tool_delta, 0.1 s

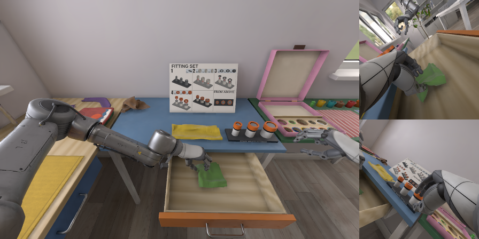R 470 394 339, -32 77 56, -38 -64 66, 28, tips 15 29 134, 26 73 135, 6 73 136, -11 44 71. L 93 540 335, 32 95 0, -95 32 0, 30, tips 15 -28 134, 25 -74 136, 6 -74 136, -11 -43 71. Base. Head 0 38. Camera 1256, 0 62 79, 100 0 0

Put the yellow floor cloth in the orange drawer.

R500500500t500501500i500501500m500500500r500500500 L501507482498500500501t499501500i500500500m500500500r500500499 B500500500
